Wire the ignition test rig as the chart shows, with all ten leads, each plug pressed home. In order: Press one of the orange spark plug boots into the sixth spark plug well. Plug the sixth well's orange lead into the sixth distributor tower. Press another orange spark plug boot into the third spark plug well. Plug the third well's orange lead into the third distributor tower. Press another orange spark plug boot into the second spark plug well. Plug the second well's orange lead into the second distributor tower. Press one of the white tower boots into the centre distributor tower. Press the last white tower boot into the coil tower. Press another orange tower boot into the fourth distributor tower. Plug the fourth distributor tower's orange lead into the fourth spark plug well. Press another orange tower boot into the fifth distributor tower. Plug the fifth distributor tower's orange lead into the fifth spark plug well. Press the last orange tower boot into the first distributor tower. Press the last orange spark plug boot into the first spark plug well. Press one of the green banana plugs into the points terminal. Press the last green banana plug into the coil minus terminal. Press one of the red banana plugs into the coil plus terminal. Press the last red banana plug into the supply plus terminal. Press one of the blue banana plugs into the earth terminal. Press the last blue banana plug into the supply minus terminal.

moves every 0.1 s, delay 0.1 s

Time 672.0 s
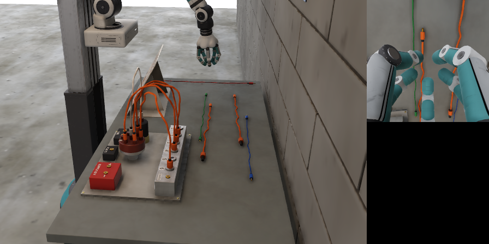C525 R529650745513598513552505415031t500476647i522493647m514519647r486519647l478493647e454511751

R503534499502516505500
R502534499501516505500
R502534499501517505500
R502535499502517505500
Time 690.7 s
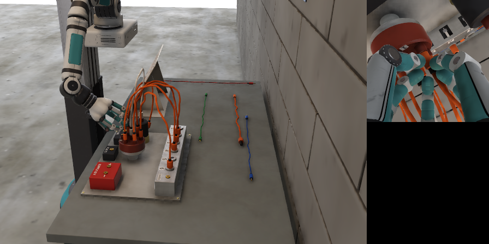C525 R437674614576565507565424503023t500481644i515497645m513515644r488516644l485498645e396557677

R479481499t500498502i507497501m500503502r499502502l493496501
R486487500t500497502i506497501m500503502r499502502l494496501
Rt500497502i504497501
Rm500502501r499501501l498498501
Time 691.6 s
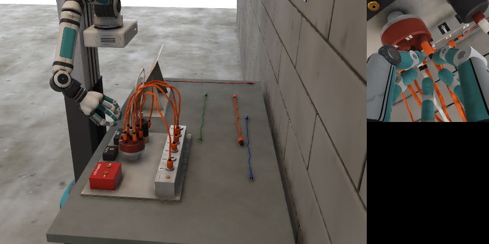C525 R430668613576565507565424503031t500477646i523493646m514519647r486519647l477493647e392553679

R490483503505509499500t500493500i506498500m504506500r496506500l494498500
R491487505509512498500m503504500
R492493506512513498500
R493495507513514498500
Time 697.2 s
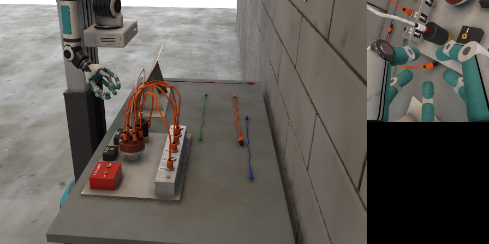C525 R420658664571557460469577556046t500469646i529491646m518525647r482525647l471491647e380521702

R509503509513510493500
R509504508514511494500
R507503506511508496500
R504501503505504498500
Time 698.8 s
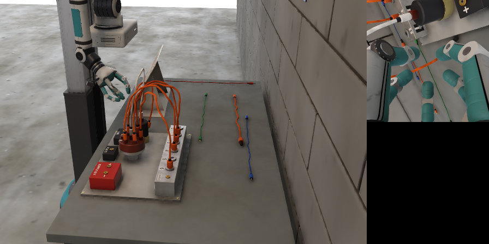C525 R431665671569563464521530593046t500469646i529491646m518525647r482525647l471491647e389524696

R511507503514511495500
R511507502514511495500
R512508502514512495500
R511508502514512495500
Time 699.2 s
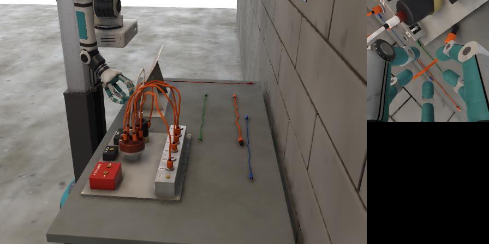C525 R435668672568565466536511593046t500469646i529491646m518525647r482525647l471491647e393525695

R511508503514511495500
R511508503513511496500
R511508502513512496500
R510508502514512496500
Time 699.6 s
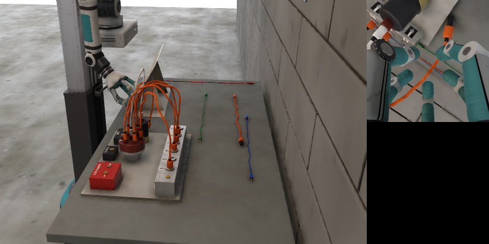C525 R440672673567567468551489585046t500469646i529491646m518525647r482525647l471491647e398528692

R510509502514512496500
R510509502513513496500
R509510502513513497500
R507510502513513497500
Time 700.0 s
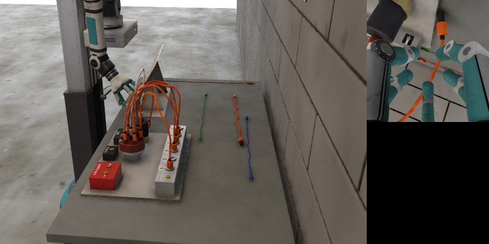C525 R445676673565570470566467567046t500469646i529491646m518525647r482525647l471491647e405531689

R506510502513513497500
R505514501511511497500
R503522501509508498500
R502520501506505499500
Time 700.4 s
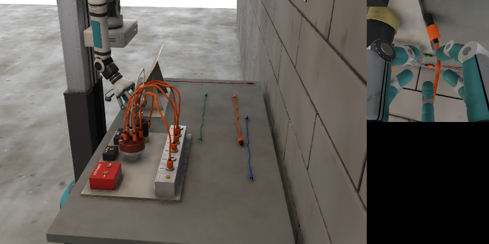C525 R447681674563572471574454549046t500469646i529491646m518525647r482525647l471491647e408534687

R501510501
R500501501501501500500
hold
hold
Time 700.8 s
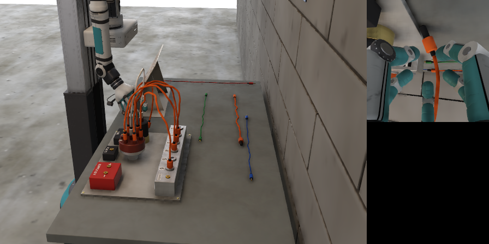C525 R447687674563573473576451543046t500469646i529491646m518525647r482525647l471491647e409539685

hold
R505513497506502502500
R509526493511504503500
R512526494508503503500
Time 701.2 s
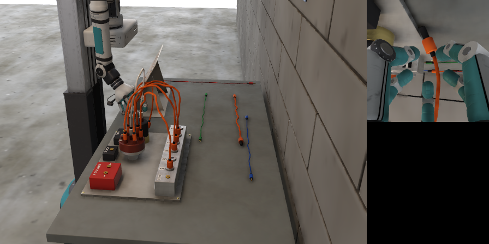C525 R449690673561576476578450538046t500469646i529491646m518525647r482525647l471491647e412543683

R512518496503501501500
R510511498
R506507498
R504505499
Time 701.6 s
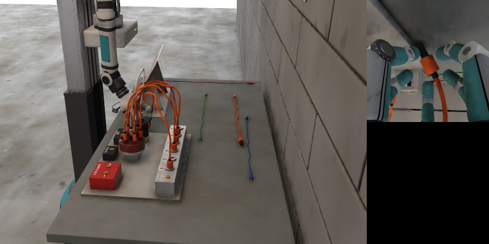C525 R453698671559578479579449534046t500469646i529491646m518525647r482525647l471491647e417548681

R503503500
hold
Rt500502500i499500500m499498500r501498500l502501500
R500499501t500505500i496501500m497496500r503496500l505502500
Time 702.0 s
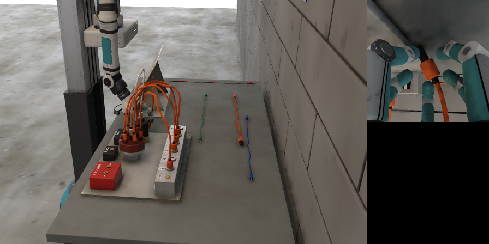C525 R454699671559578479579449534046t500469646i529491646m518525647r482525647l471491647e417549681

R501498501m497496500r503496500l505502500
R502498502t500505500i495501500m497496500r503495500l506502500
R502498502t500505500i495502500m497496500r503495500l506502500
R502498502t500505500i495502500m497496500r503495500l506502500
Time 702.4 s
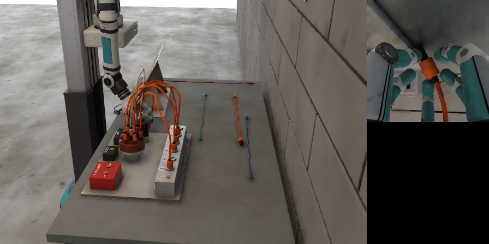C525 R455699671559578479579449534034t500475647i525492647m515520647r485520647l477493647e418549681

R502498501t500505500i495502500m497495500r504495500l506502500
R502498501t500505500i495502500m497495500r504495500l506502500
R502498502t500499500i495502500m496495499r501499499l506502499
Rt500499499i495502500m499500499l506502499
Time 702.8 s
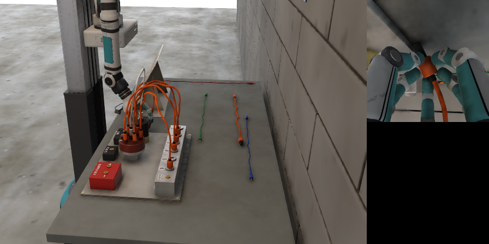C525 R456699671559578479579449534026t500479647i519494647m512517648r488517648l483495647e419548682

R501498502i495501500l502500499
R501498501i495501500
Rt500503499i496501497m496495497r503496498l506502497
Rt500507497i491503494m493490495r506491495l512504494
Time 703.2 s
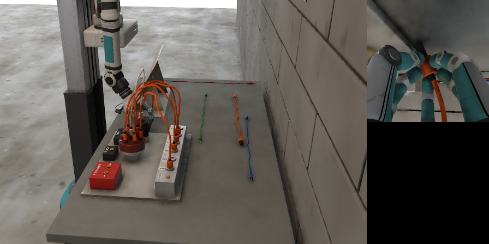C525 R456698671559578479579449534027t500478646i516495648m512517647r488517647l484494648e420548682

Rt500510495i486504490m490486491r510487492l517506490
Rt500508496i485505491m490487492l517506490
Rl516507490
hold
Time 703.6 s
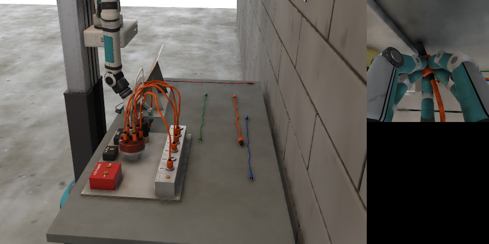C525 R456698671559578479579449534017t500484644i514495646m510513645r489514645l487494647e420548682

hold
R500496501m491490493
R500491501
R500486501
R500481501i487506492
